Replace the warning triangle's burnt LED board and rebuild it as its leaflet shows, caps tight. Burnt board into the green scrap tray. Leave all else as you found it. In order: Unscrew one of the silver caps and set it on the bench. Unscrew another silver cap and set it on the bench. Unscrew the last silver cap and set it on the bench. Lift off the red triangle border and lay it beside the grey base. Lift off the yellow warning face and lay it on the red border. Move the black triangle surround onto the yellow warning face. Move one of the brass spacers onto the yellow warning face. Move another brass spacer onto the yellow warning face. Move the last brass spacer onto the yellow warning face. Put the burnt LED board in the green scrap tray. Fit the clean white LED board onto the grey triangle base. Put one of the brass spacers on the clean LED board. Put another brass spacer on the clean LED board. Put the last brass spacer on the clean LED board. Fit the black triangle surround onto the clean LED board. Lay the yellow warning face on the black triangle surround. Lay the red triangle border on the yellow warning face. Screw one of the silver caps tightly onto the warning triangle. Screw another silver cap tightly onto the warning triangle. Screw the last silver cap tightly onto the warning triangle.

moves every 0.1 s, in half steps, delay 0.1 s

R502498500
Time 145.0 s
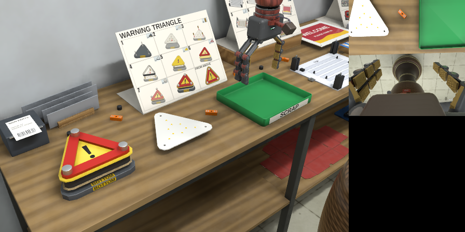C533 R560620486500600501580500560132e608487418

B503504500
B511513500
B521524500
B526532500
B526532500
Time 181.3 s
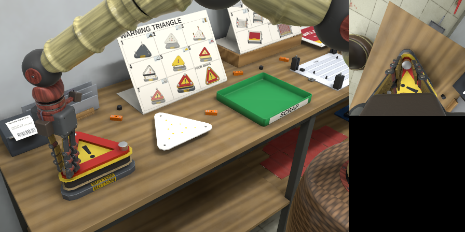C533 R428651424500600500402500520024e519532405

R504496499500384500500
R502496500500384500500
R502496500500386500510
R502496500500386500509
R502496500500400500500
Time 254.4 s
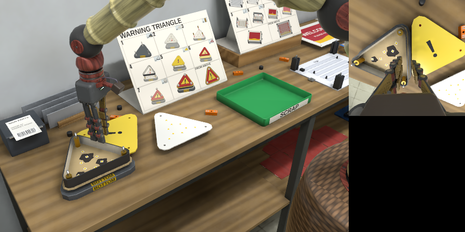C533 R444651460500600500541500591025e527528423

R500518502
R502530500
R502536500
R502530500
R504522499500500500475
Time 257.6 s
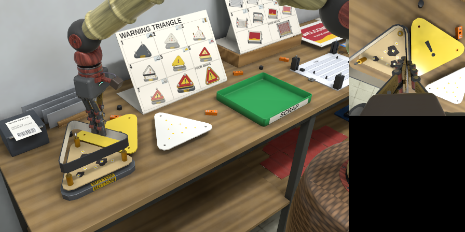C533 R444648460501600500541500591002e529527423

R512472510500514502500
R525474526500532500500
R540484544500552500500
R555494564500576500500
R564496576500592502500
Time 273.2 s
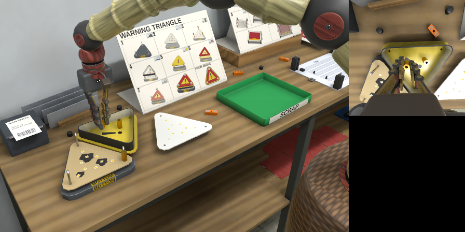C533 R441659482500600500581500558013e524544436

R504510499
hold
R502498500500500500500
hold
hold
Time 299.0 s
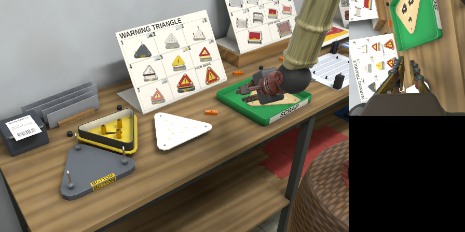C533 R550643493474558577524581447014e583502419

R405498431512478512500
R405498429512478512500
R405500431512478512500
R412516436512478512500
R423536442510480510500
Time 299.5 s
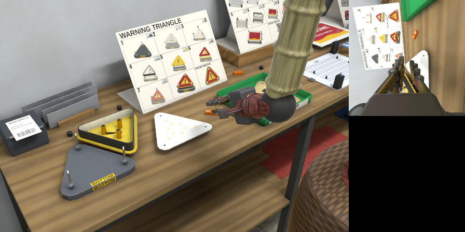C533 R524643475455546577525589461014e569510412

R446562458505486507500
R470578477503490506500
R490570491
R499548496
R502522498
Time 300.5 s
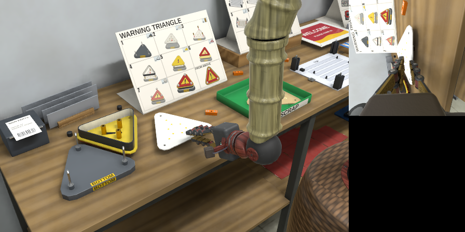C533 R514661468446541574524591467014e552529416

R500512502505500505500
R499524504510500509500e458560517
R497530507512500512500
R495528509512498510500
R494516511510498509500
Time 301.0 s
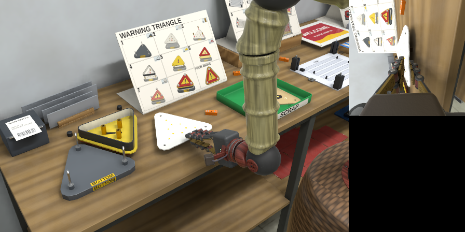C533 R513667469444532577518595474014e545543420

R492504514507500507500
R492500515
R492494514505500503500
R496492511507500507500
R499488504512500510500
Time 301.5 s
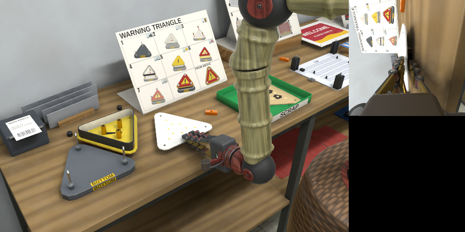C533 R510669473443525578514597480014e544548422

R500484500514500512500
R504484497514500510500
R504488499509500507500
R504492499505500503500
R502496500502500502500
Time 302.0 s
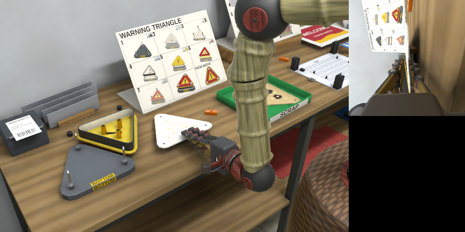C533 R510666473441513580507599489014e543553422

R502496500
R502496500500500500486
hold
hold
hold
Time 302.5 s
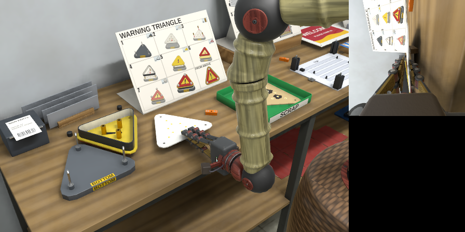C533 R510666473441512580507599490014e543554422

hold
hold
hold
hold
hold
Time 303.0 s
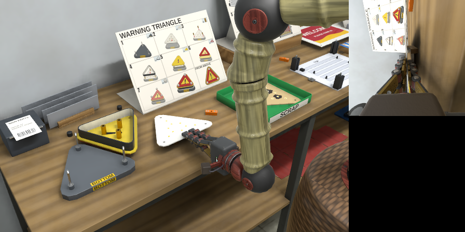C533 R510666473441512580507599490003e543554422

hold
hold
hold
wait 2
R504498501
hold
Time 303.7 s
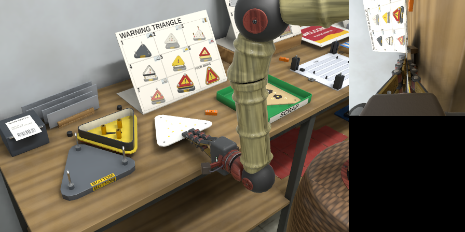C533 R510666473441512580507599490002e543554422

hold
hold
R502480500
R502458502
R502428502
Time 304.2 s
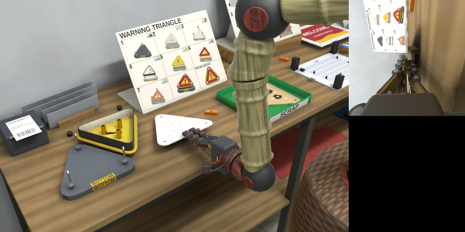C533 R510663474441513580507599489002e545550422

R500410498
R484414489503500504500
R463436476505500503500
R438466458507500503500
R419488443507500503500
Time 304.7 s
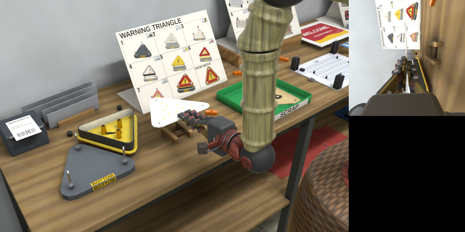C533 R503646469441511580506599491002e547534412

R410498434507500505500
R409500432505498505500e450528433
R411500432505496505500
R410500434505496505500
R410500434505498505500
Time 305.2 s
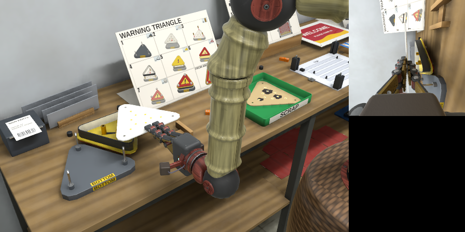C533 R479647452441504580502600496002e535541394

R409500432505498505500
R409500432505498505500
R412500434505498503500
R421502440505498503500
R437506450505498503500
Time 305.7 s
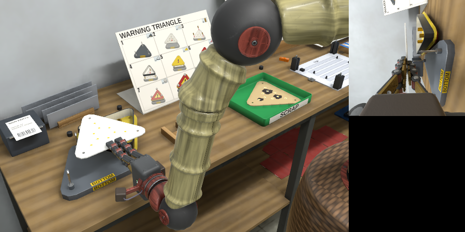C533 R455648435441499581499600501002e527549381

R460516468
R483524485502496502500
R500520498
R504508501
R502498500500500502500
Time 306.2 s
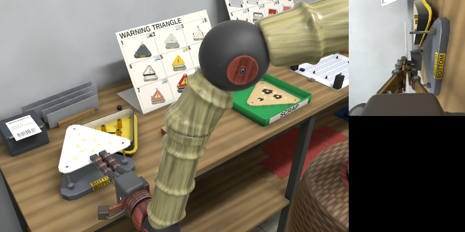C533 R449653431440496580497600502002e524556379

hold
hold
hold
hold
R504500499
R504504497
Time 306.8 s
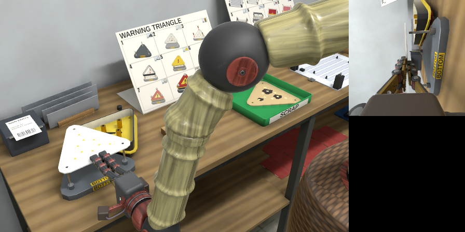C533 R449653431440496580497600502002e524557378

R502506498
R502506500
R502506500
R502506500
R502506500
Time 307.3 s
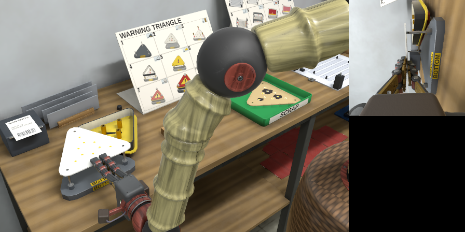C533 R449656430440496580497600503002e523560378

R504506499500500500500
R504506499
R504508499
hold
R502496500500500500500
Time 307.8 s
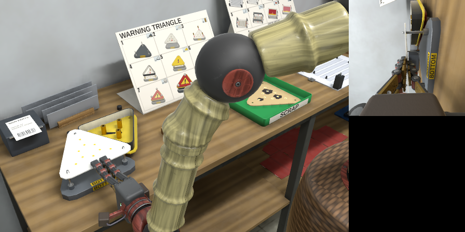C533 R449658430440495580498600505002e522562378

R502494500496500503500
hold
hold
hold
hold
hold
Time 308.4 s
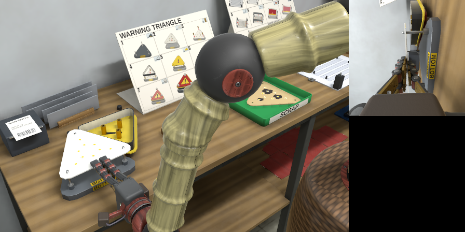C533 R449658430440496580498600504002e522561378

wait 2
R504496499
hold
R506496499
R506498501498500502500
hold
R502496502
R500494502500500500500
hold
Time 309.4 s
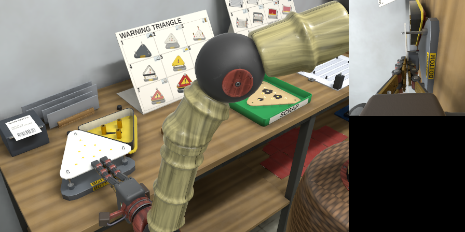C533 R449658430440496580497600502002e523561378

R502496500
hold
R502500500
R502502500
hold
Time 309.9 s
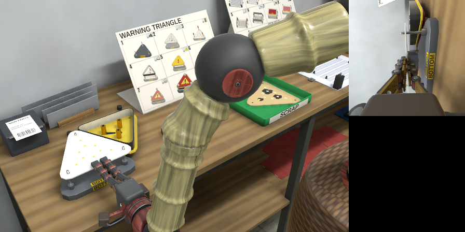C533 R449659430440497580497600502002e522562378

hold
hold
hold
R502500500498500498500
R502506500493500495500
R502510500491500493500
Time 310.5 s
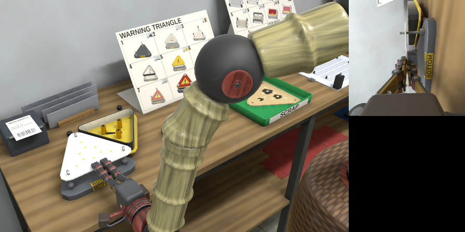C533 R449660430440499580499600500002e522561378

R502512500491500493500
R502516500493500495500
R502514500495500497510
R502506502500500500508
R502494502
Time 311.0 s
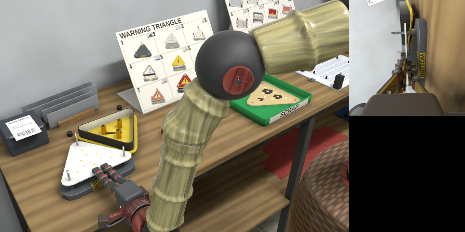C533 R448664430440506580503600494002e522561378

hold
R502494500500500500500
R504496499
hold
hold
hold
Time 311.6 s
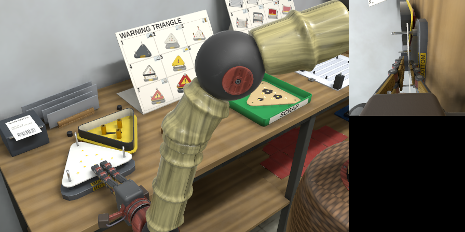C533 R449664431440506580503600495014e522560378

R504498499495500497500
R504500497491500493500
R504498497486500488500
R504500497479502485500
R504498497475502482500
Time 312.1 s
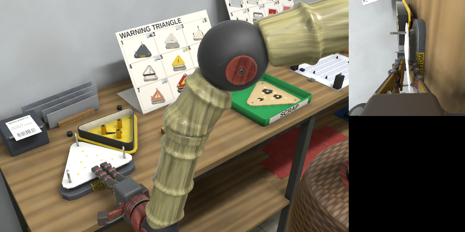C533 R449665430441516579509599487014e523556378

R504498497472500480500
R502496500472500478500
R504496499472500478500
R504496497472500480500
R506496497477500482500
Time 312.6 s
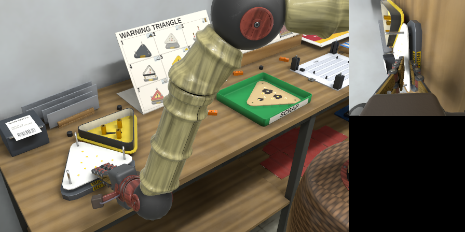C533 R449665430447547571527588462014e529537383

R507494493484500487500
R512492486488500492500
R515486483
R514482485
R511486492
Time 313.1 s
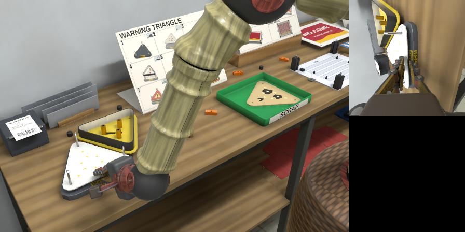C533 R451663427451556566533583454014e532530383

R506492497
hold
hold
R502482500498498498500
R502464500498494498500
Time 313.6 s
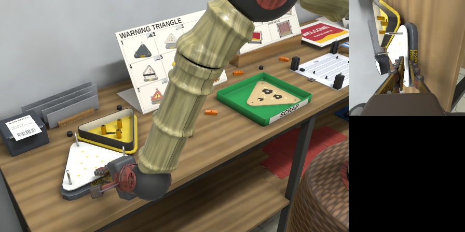C533 R452662426451557566534582454014e533529383

R502440502497486496500
R503428504495480495516
R499420518495474493500
R500430536496468490500
R500454557498464490500
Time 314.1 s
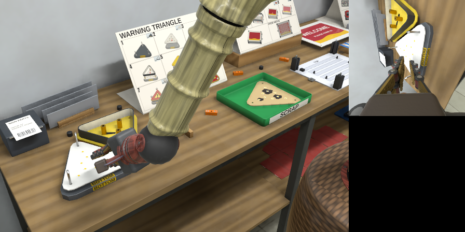C533 R451645430442562553547579460014e546513390

R500478569501464492500
R501494575505464493500
R501498575507462495500
R501498577509462492500
R503496579511464484500
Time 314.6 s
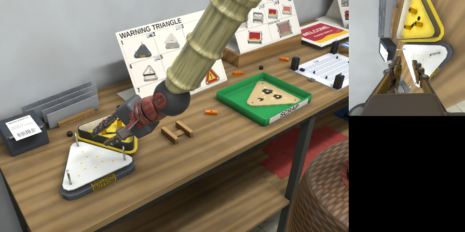C533 R451643447432564536561576479030e555513403

R503498577513468469500
R502498571515470459500
R501498565512470453500
R505498564510472452500
R507496568506470454500
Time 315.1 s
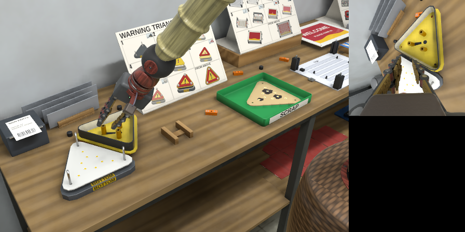C533 R451644467450583525587549510030e553514416

R507496568502468455500
R505496564499464456500
R504498562497464456500
R504498560493464461500
R503500556490464463500
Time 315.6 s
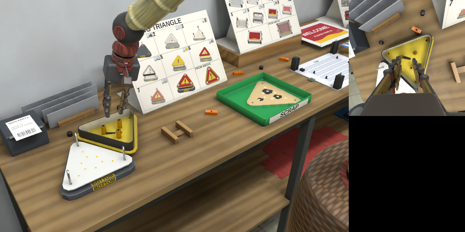C533 R452644484480597512591514539030e542522429

R505514540488466467500
R506530523487472474500
R505534507491480483500
R504524501494488491500
R506510497
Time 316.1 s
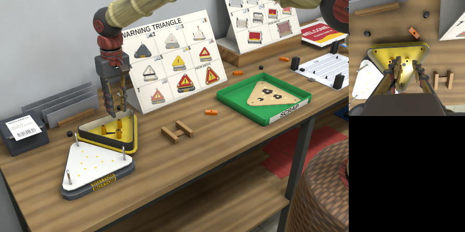C533 R452651491500600500581500558030e533536438

hold
hold
hold
R502510500
R502524500
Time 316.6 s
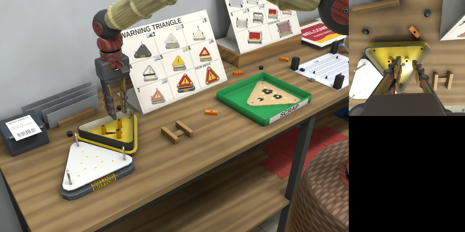C533 R452652491500600500581500558030e532537439

R504536497
R502538500
R504534499
R504526499500500500470
R504512499
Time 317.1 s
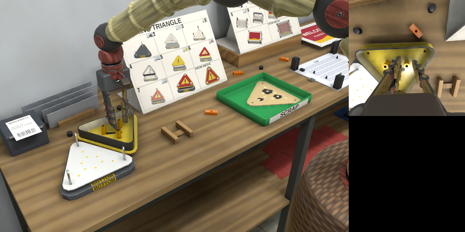C533 R452662491500600500581500558030e530542440

R504504497
hold
hold
hold
hold
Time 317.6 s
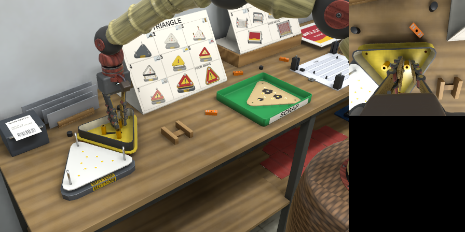C533 R453663490500600500581500558015e530543440

hold
hold
hold
R502480500
R502460500
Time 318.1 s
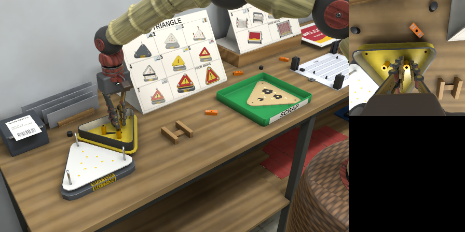C533 R453662490501600500581500558013e530542440

R502430500
R499416496
R483420485
R464442468
R439468450
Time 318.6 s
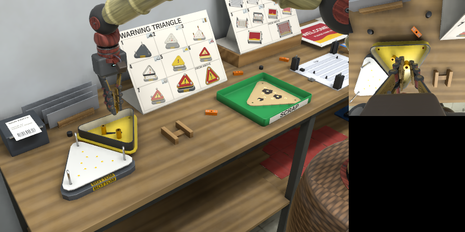C533 R449645487500600500581500558013e531535436

R423484438
R417492431
R420492433
R429494441
R445500452
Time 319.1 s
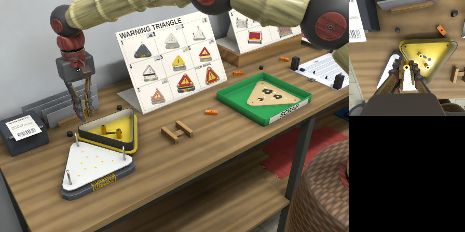C533 R427643471501600500581499558013e519545429

R467512471
R487520486500500502500
R499514496
hold
hold
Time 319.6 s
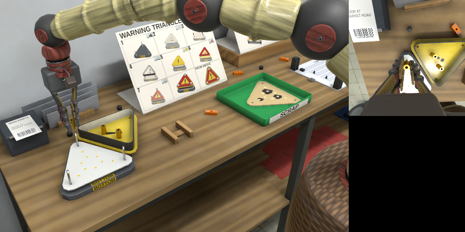C533 R422647467500600500581500558013e516550427

hold
hold
hold
R506496499
hold
hold
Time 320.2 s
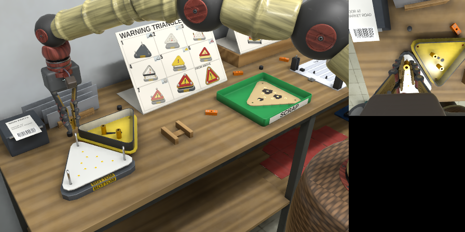C533 R422647467501600500581500558013e516550427

hold
hold
R505498495
R509500492
R510502490
R510500490
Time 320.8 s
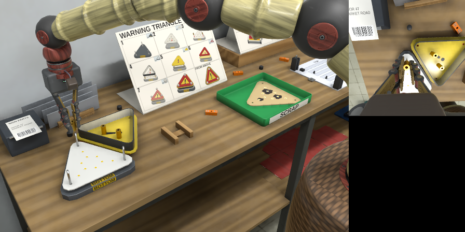C533 R423647466500600500581500558013e517549427

R510502490
R509504494
R506504499
R504504499
R504506499
